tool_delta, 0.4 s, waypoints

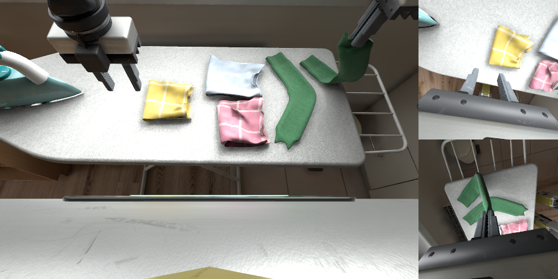R 291 273 339, 0 100 -1, 0 -1 -100, 3. L -169 312 260, 0 100 0, 100 0 0, 43. Base. Head 0 66. Camera 1324, 0 91 41, 100 0 0

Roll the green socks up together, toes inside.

R499466449500500500497 L500500500500501500500 B500500500
